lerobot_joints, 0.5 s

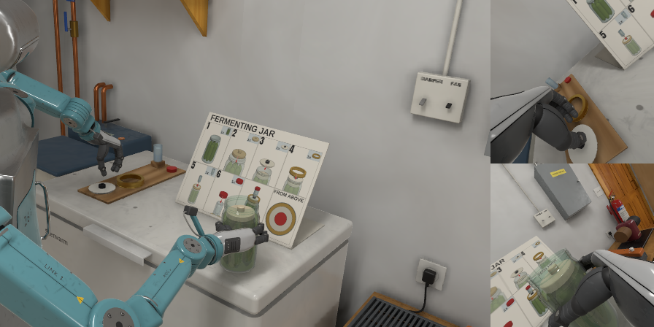R joints 51 16 -67 86 -18 -25 148, 586 98 105, 25 95 -20, 97 -25 0, 86, tips 15 -4 125, 21 97 125, 4 98 126. L joints 77 123 -94 135 42 -53 80, 275 540 87, 0 0 -100, -70 -71 0, 30, tips 15 -24 124, 21 -69 125, 5 -70 126. Torso joints 298. Base. Camera 318 -948 667, 23 91 -35, 97 -23 7
{"right_j1.pos": 51.2, "right_j2.pos": 15.6, "right_j3.pos": -67.5, "right_j4.pos": 86.2, "right_j5.pos": -17.7, "right_j6.pos": -25.4, "right_j7.pos": 147.7, "right_grip.pos": 90, "right_thumb_x.pos": 15.1, "right_thumb_y.pos": -3.7, "right_thumb_z.pos": 125.2, "right_index_x.pos": 21.4, "right_index_y.pos": 97.3, "right_index_z.pos": 125.1, "right_middle_x.pos": 4.1, "right_middle_y.pos": 98.2, "right_middle_z.pos": 125.7, "left_j1.pos": 77.2, "left_j2.pos": 122.8, "left_j3.pos": -94.3, "left_j4.pos": 135.4, "left_j5.pos": 42.0, "left_j6.pos": -53.4, "left_j7.pos": 80.1, "left_grip.pos": 32, "left_thumb_x.pos": 15.0, "left_thumb_y.pos": -24.1, "left_thumb_z.pos": 124.5, "left_index_x.pos": 21.4, "left_index_y.pos": -68.8, "left_index_z.pos": 125.1, "left_middle_x.pos": 4.6, "left_middle_y.pos": -69.9, "left_middle_z.pos": 125.7, "t1.pos": 298.4, "forward.pos": 0.0, "left.pos": 0.0, "turn_left.pos": 0.0}

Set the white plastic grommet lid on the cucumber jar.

{"right_j1.pos": 51.0, "right_j2.pos": 15.5, "right_j3.pos": -67.3, "right_j4.pos": 86.0, "right_j5.pos": -18.1, "right_j6.pos": -25.3, "right_j7.pos": 147.7, "right_grip.pos": 75, "right_thumb_x.pos": 14.5, "right_thumb_y.pos": 28.9, "right_thumb_z.pos": 126.4, "right_index_x.pos": 20.4, "right_index_y.pos": 66.4, "right_index_z.pos": 125.1, "right_middle_x.pos": 5.0, "right_middle_y.pos": 84.2, "right_middle_z.pos": 125.7, "left_j1.pos": 78.0, "left_j2.pos": 129.8, "left_j3.pos": -101.3, "left_j4.pos": 134.7, "left_j5.pos": 38.5, "left_j6.pos": -45.7, "left_j7.pos": 77.6, "left_grip.pos": 31, "left_thumb_x.pos": 15.0, "left_thumb_y.pos": -24.1, "left_thumb_z.pos": 124.7, "left_index_x.pos": 21.4, "left_index_y.pos": -68.8, "left_index_z.pos": 125.1, "left_middle_x.pos": 4.5, "left_middle_y.pos": -69.8, "left_middle_z.pos": 125.7, "t1.pos": 299.1, "forward.pos": 0.0, "left.pos": 0.0, "turn_left.pos": 0.0}
